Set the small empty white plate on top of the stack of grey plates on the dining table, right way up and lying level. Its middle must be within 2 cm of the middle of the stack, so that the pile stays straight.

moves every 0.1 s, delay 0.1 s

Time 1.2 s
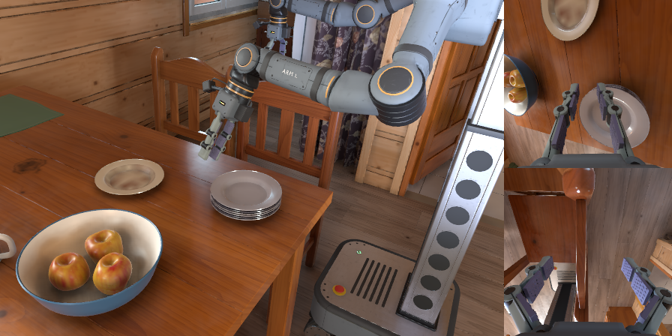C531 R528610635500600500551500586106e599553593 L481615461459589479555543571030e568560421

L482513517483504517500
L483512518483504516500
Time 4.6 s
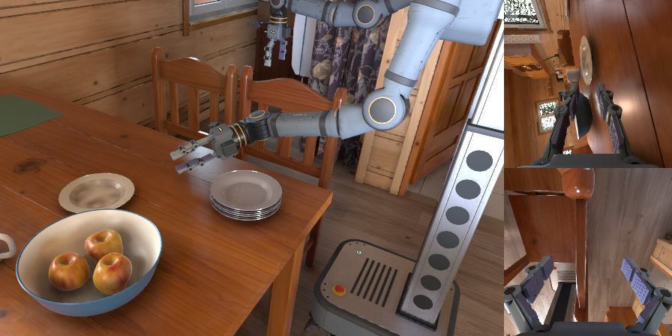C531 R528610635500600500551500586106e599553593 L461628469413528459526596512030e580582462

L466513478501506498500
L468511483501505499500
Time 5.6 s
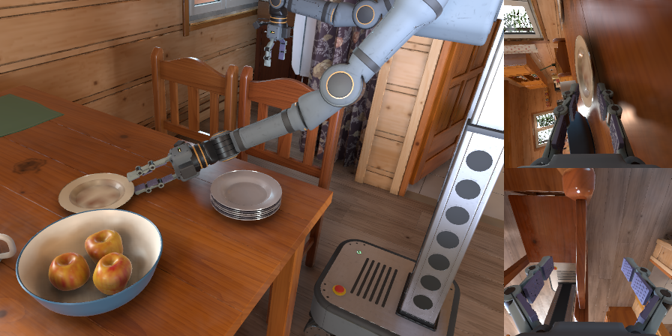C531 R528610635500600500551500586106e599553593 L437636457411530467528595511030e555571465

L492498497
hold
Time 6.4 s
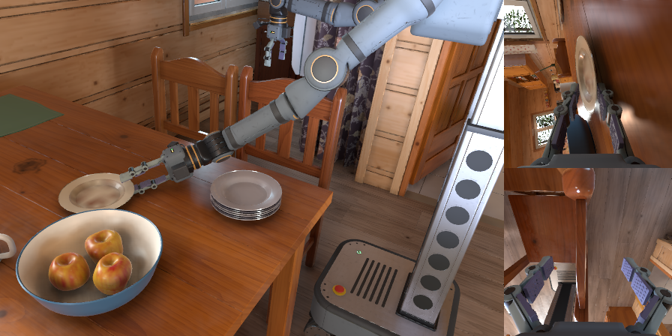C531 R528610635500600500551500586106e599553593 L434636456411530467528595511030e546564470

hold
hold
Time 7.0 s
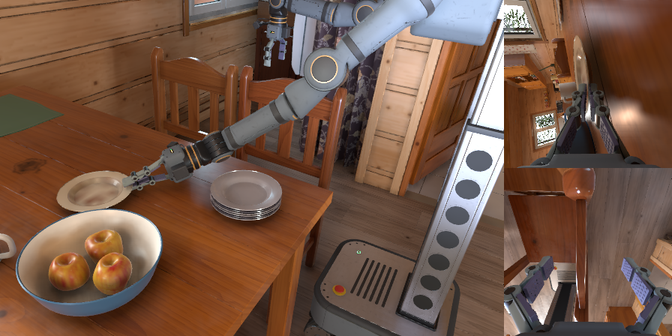C531 R528610635500600500551500586106e599553593 L434636456411531467529595511004e546564470

hold
hold
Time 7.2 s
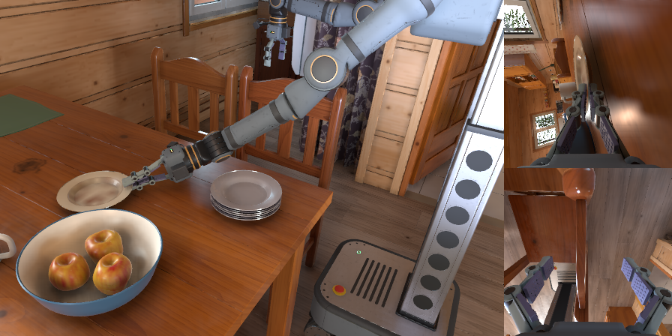C531 R528610635500600500551500586106e599553593 L434636456411531467529595511004e546564470

hold
L506489504499498501500
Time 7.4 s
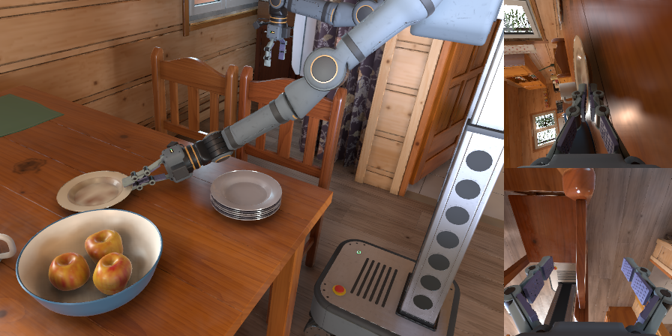C531 R528610635500600500551500586106e599553593 L434636456411531467529595511004e546564470

L512482508498496502500
L524477513499495501500
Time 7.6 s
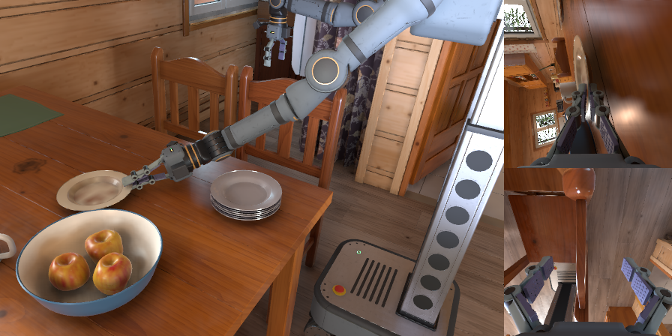C531 R528610635501600500551500586106e599553593 L434635457412531465529595511004e547565470

L536475514500496501500
L548475513502496500500
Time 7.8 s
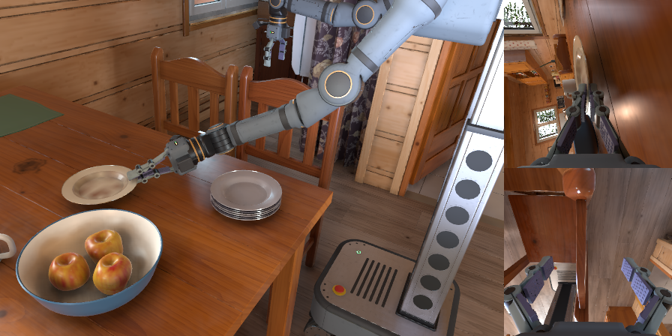C531 R528610635501600500551500586106e599553593 L438632459413531462529595512004e554571466

L555475511502496500500
L560476508501495500500
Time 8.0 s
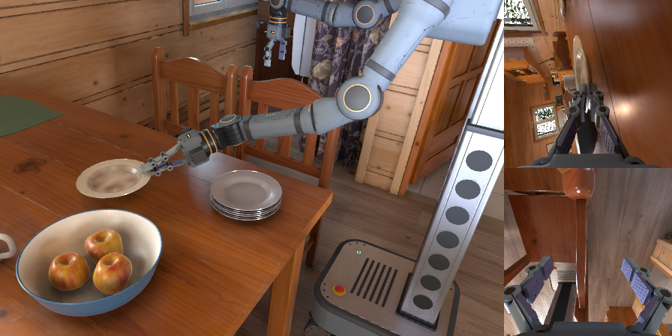C531 R528610635501600500551500586106e599553593 L447628461414533461529595514004e565576460

L561477505500495500500
L561479504500496501500
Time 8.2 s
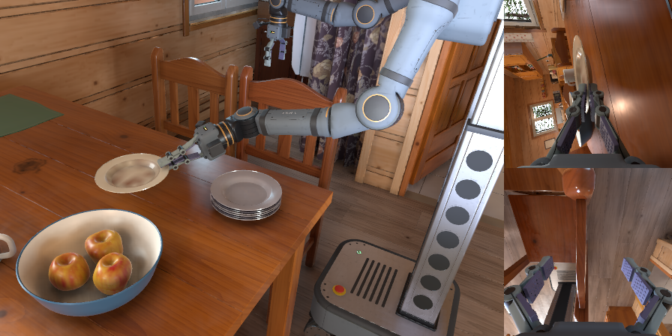C531 R528610635501600500551500586106e599553593 L457624463416534459530594516004e575579455

L561481503500496501500
L562484502500497501500
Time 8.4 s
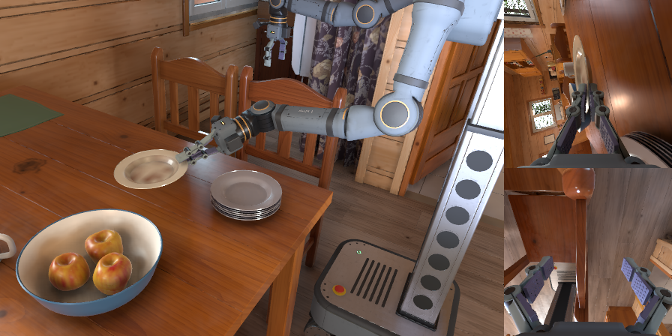C531 R528610635501600500551500586106e599552593 L468621463417535457530594517004e584581451

L563487502500497501500
L564491500500497500500
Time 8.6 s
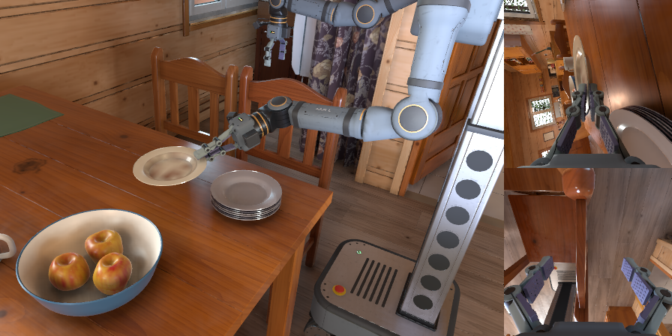C531 R528610635501600500551500586106e599552594 L479618464418535456531593518004e593581449

L564495499500497500500
L564500497501497500500
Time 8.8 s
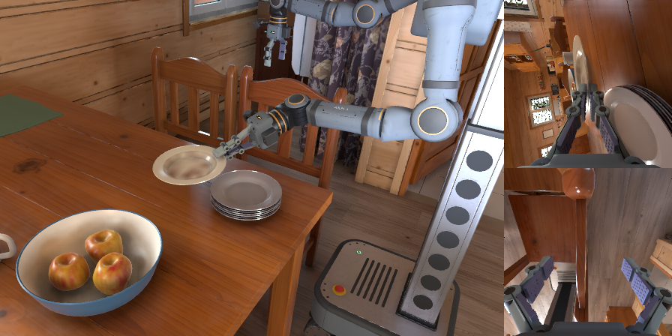C531 R528610635501600500551500586106e599552594 L491617464418536455531593519004e602580447

L562503495501497500500
L556505493
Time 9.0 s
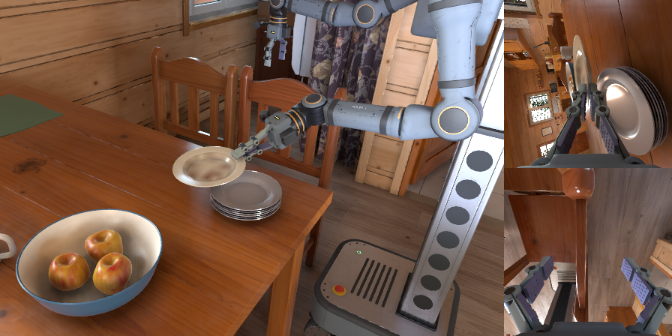C531 R528610635501600500551500586106e598552594 L502617463419537454531593520004e612579446

L548504493500498500500
L537504494500498500500
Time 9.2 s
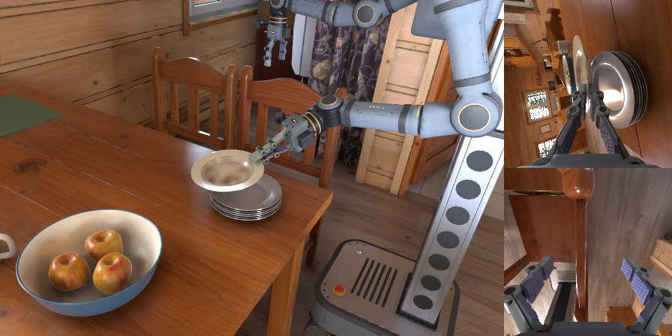C531 R528610635500600500551500586106e598552594 L512618462420538453532592521004e622576447

L527502495
L516501497
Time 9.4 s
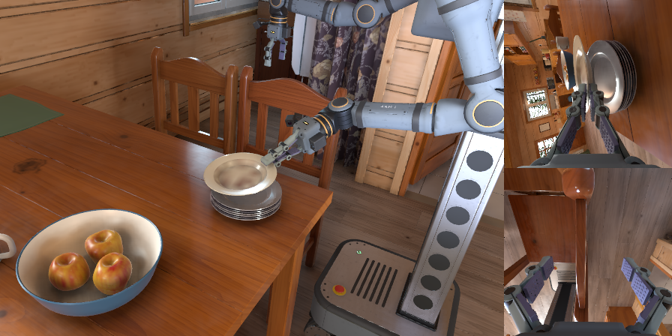C531 R528610635500600500551500586106e598552594 L518619460421539452532592522004e629573448

hold
hold
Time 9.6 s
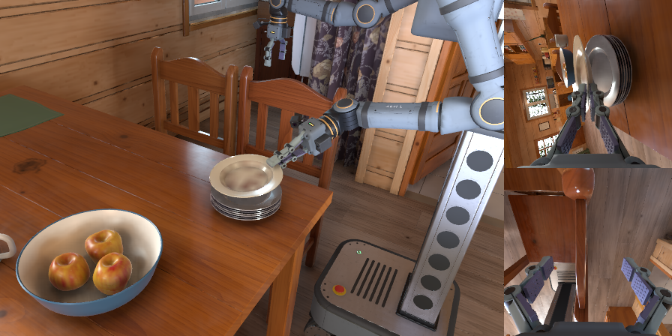C531 R528610635500600500551500586106e598552594 L520619460421539452532592522004e632572448

hold
hold
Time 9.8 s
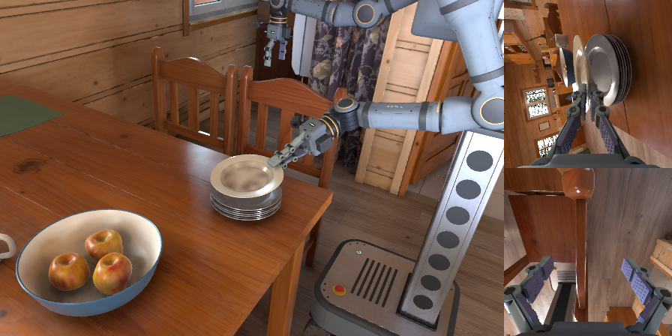C531 R528610635500600500551500586106e598552594 L521620460421539452532592522004e632571448

hold
L500503500
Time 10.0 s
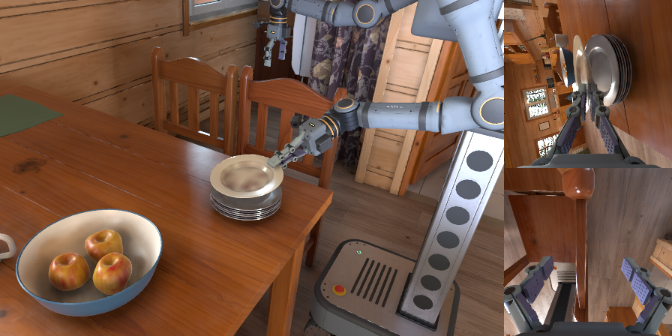C531 R528610635500600500551500586106e598552594 L521620460421539452532592522004e632571448

L499508500
L499512500499499501500
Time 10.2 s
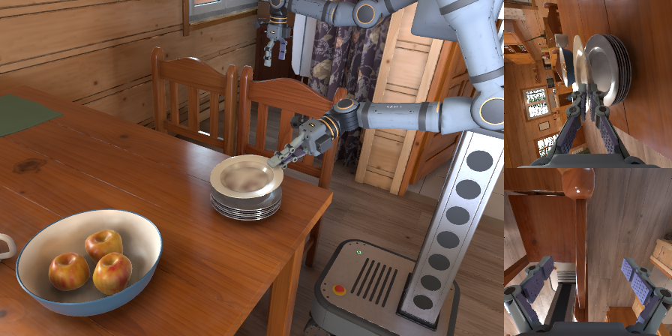C531 R528610635500600500551500586106e598552594 L520620460421539452532592522004e632571448

L499512500
L500510500
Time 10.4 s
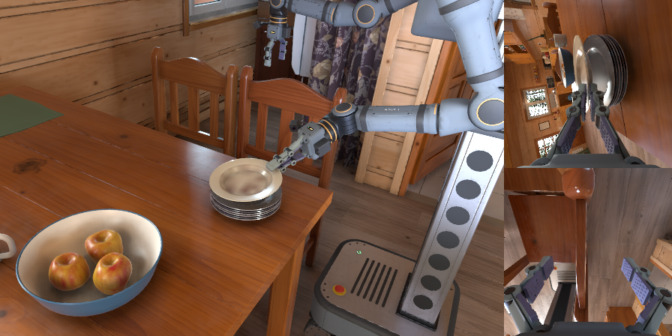C531 R528610635500600500551500586106e598552594 L520623460421538451531592522004e631572449

L501508500500500500500
hold
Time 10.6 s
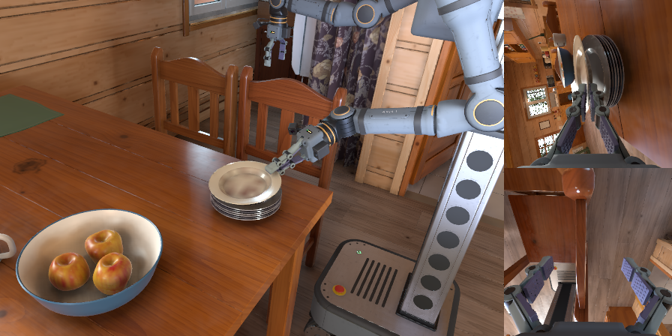C531 R528610635500600500551500586106e598552594 L520625460422538451531593522004e630573450

L501501500
hold
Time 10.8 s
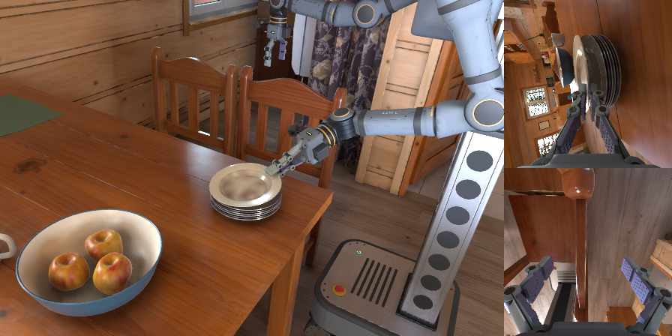C531 R528610635500600500551500586106e598552594 L520626460422538451532592522004e630573450

hold
hold
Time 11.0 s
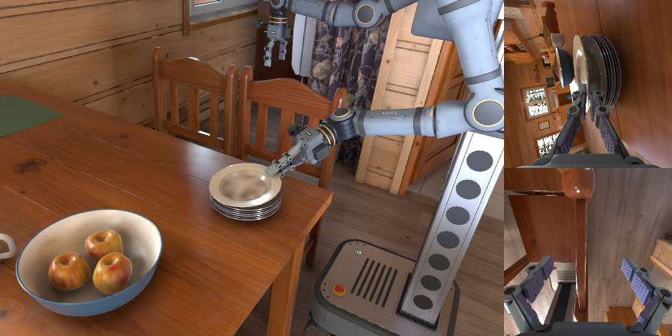C531 R528610635500600500551500586106e598552594 L520626460422538451532592522004e630573450

L501499500500500500512
hold
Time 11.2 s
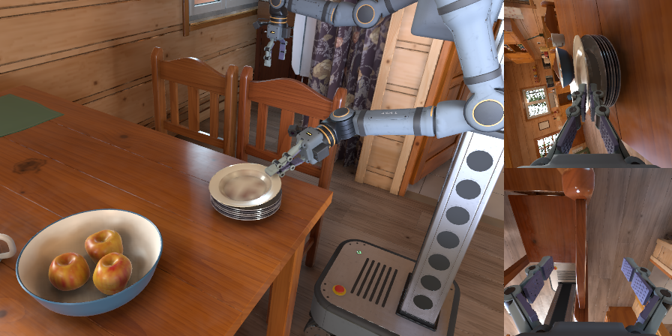C531 R528610635500600500551500586106e598552594 L520626460422538451532592522004e630573450

hold
hold
